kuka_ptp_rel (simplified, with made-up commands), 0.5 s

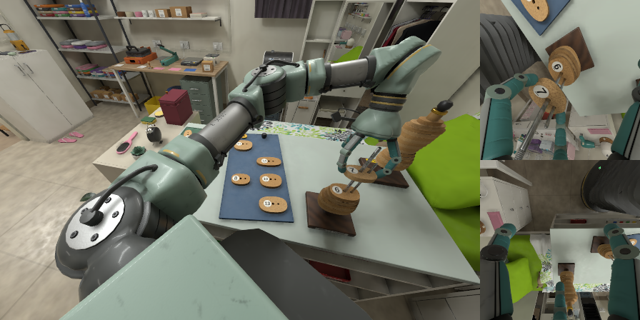R joints 143 44 -117 72 -119 147 56, 465 -369 431, 0 0 -100, 0 100 0, 142, tips 0 -82 147, 71 41 147, -71 41 147. L joints 99 13 -83 68 -112 127 45, 518 23 226, -26 -16 -95, 82 48 -30, 122, tips 0 112 126, 42 -23 147, -42 -22 147. Torso joints 310. Base. Head 43 45. Camera 86 54 547, 51 48 -71, 68 -73 0

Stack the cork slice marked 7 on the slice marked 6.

R: PTP_REL {A1 0.06, A2 0.07, A3 0.00, A4 0.08, A5 -0.01, A6 0.02, A7 0.01}
L: PTP_REL {A1 -6.18, A2 0.50, A3 -0.38, A4 1.59, A5 -0.97, A6 -5.46, A7 2.37}
L: GRIP(108.2)
L: SET_index({index_x 16.6, index_y -2.1, index_z 3.0})
L: SET_middle({middle_x -15.8, middle_y -2.4, middle_z 2.0})
